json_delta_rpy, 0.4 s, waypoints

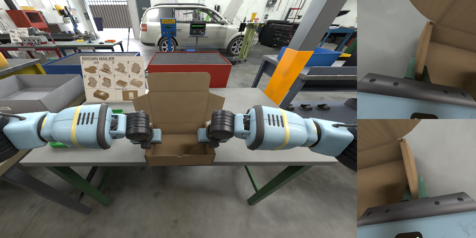R 558 -134 24, 40 1 -92, 3 -100 0, 9. L 555 121 24, 41 1 -91, 3 -100 1, 9. Base. Head 0 41. Camera 211 -3 468, 75 0 -66, 0 -100 0

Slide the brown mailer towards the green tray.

{"right": {"position": {"x": 2.6, "y": 1.6, "z": -1.7}, "rotation": {"roll": -0.1, "pitch": -0.2, "yaw": -0.1}, "grip": 0.00}, "left": {"position": {"x": 2.7, "y": 2.6, "z": -2.6}, "rotation": {"roll": -0.2, "pitch": -0.2, "yaw": 0.0}, "grip": 0.00}, "base": {"forward": 55.0, "left": 41.5, "turn_left": 0.1}}
